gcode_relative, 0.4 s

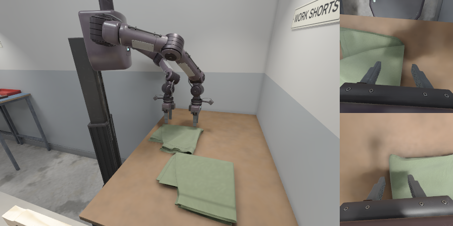R 512 -111 66, -5 -9 -99, -40 -91 10, 51. L 343 -37 67, -5 -10 -99, 40 91 -11, 69. Base. Camera 291 -993 538, 6 91 -40, 100 -9 -4

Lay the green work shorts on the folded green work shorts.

T1 G91 G1 X-0.2 Y-0.2 Z-23.2
T2 G91 G1 X-0.2 Y-0.9 Z-23.7 A0.0 B0.0 C0.0 S58.2
